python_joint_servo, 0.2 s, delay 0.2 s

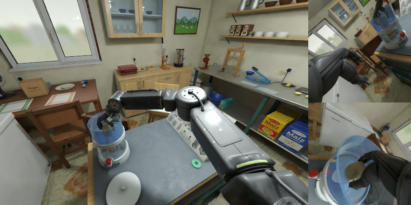R joints 97 20 -105 72 96 -44 5, 629 -9 236, -1 -3 -100, 68 73 -3, 61, tips 13 2 105, 20 76 106, 5 76 106, -8 33 54, -18 33 49. L joints 108 99 -114 124 83 -32 2, 460 349 261, 28 -12 -95, -87 39 -31, 40, tips 12 -13 104, 20 -66 105, 5 -65 105, -9 -33 56, -18 -32 50. Torso joints 796. Base. Head -26 32. Camera 134 -38 668, 76 -37 -53, -44 -90 0
right.servo_j([1.686, 0.352, -1.830, 1.265, 1.679, -0.775, 0.088])
right.gripper.move(0.061)
right.move_thumb(0.013, 0.002, 0.105)
right.move_index(0.020, 0.076, 0.106)
right.move_middle(0.005, 0.076, 0.106)
right.move_ring(-0.008, 0.033, 0.054)
right.move_little(-0.018, 0.033, 0.049)
left.servo_j([1.892, 1.727, -1.984, 2.156, 1.446, -0.557, 0.031])
left.gripper.move(0.040)
left.move_thumb(0.012, -0.013, 0.104)
left.move_index(0.020, -0.066, 0.105)
left.move_middle(0.005, -0.065, 0.105)
left.move_ring(-0.009, -0.033, 0.056)
left.move_little(-0.018, -0.032, 0.050)
torso.move(0.796)
base.move(0.000, 0.000, 0.000)
head.move(-0.452, 0.559)

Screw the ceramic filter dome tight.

right.servo_j([1.517, 0.229, -1.530, 0.843, 2.036, -1.155, -0.986])
right.gripper.move(0.060)
right.move_thumb(0.013, 0.003, 0.105)
right.move_middle(0.005, 0.076, 0.105)
right.move_ring(-0.008, 0.034, 0.055)
right.move_little(-0.017, 0.033, 0.050)
left.servo_j([1.892, 1.729, -1.983, 2.159, 1.443, -0.558, 0.033])
left.move_thumb(0.013, -0.013, 0.104)
left.move_middle(0.005, -0.066, 0.105)
left.move_ring(-0.009, -0.033, 0.055)
head.move(-0.451, 0.559)
